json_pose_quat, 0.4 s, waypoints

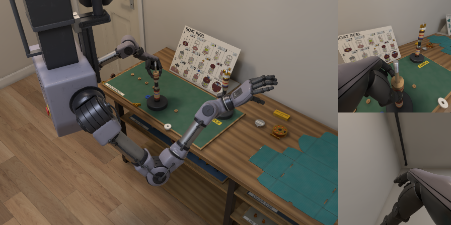R 684 -318 495, 92 -36 -18, 16 -9 98, 96, tips 15 -12 123, 26 105 124, 5 106 125, -16 106 122, -40 102 103. L 504 339 214, -1 -49 -87, -99 -12 8, 13, tips 14 -27 124, 22 -66 125, 5 -43 69, -11 -40 60, -27 -38 55. Base. Camera -134 -1170 1369, 32 68 -66, 90 -44 -1
{"right": {"position": [0.684, -0.318, 0.495], "rotation": [0.524, 0.640, 0.427, 0.365], "gripper": 0.096, "thumb": [0.015, -0.012, 0.123], "index": [0.026, 0.105, 0.124], "middle": [0.005, 0.106, 0.125], "ring": [-0.016, 0.106, 0.122], "little": [-0.040, 0.102, 0.103]}, "left": {"position": [0.504, 0.339, 0.214], "rotation": [0.194, 0.729, -0.636, 0.162], "gripper": 0.013, "thumb": [0.014, -0.027, 0.124], "index": [0.022, -0.066, 0.125], "middle": [0.005, -0.043, 0.069], "ring": [-0.011, -0.040, 0.060], "little": [-0.027, -0.038, 0.055]}, "base": [0.000, 0.000, 0.000]}

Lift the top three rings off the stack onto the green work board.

{"left": {"position": [0.504, 0.339, 0.218], "gripper": 0.000, "thumb": [0.016, -0.038, 0.121], "index": [0.021, -0.054, 0.122], "middle": [0.005, -0.043, 0.064], "ring": [-0.011, -0.041, 0.057], "little": [-0.027, -0.039, 0.052]}}
